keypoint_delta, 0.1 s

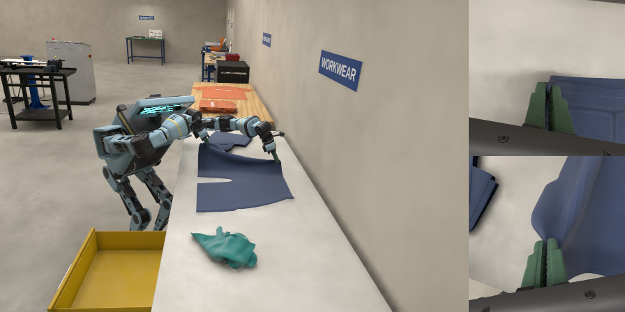R -119 666 1737, 34 86 39, 42 23 -88, 4. L 285 746 1720, 46 89 -4, -10 1 -99, 6. Base. Camera 1614, 2 39 92, 100 -5 0

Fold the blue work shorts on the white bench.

R500482481504499501499498508 L500493495500500496500500505 B500500500
